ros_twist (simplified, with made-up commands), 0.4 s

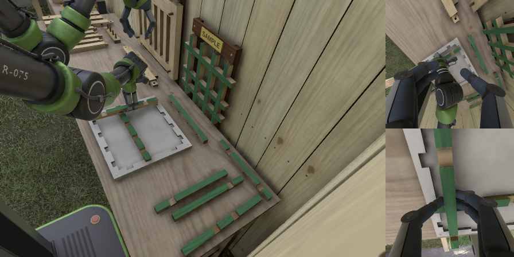R 451 262 56, -5 -4 -100, 0 -100 4, 16, tips 0 -16 144, 12 17 146, -12 17 146. L 531 302 343, 0 0 -100, 78 -62 0, 40, tips 0 29 145, 12 -28 147, -12 -28 147. Base. Camera 228 -459 721, 43 53 -73, 84 -53 11

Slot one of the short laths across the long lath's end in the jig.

right_twist: {linear: {x: 0.000, y: 0.001, z: -0.025}, angular: {x: 0.00, y: 0.00, z: 0.00}}
right_gripper: {position: 0.002}
right_thumb: {thumb_x: 0.000, thumb_y: 0.000, thumb_z: 0.000}
right_index: {index_x: 0.000, index_y: 0.000, index_z: 0.000}
right_middle: {middle_x: 0.000, middle_y: 0.000, middle_z: 0.000}
left_twist: {linear: {x: 0.000, y: 0.000, z: 0.000}, angular: {x: 0.00, y: 0.00, z: 0.00}}
left_gripper: {position: 0.040}
left_thumb: {thumb_x: 0.000, thumb_y: 0.000, thumb_z: 0.000}
left_index: {index_x: 0.000, index_y: 0.000, index_z: 0.000}
left_middle: {middle_x: 0.000, middle_y: 0.000, middle_z: 0.000}
cmd_vel: {linear: {x: 0.000, y: 0.000}, angular: {z: 0.000}}
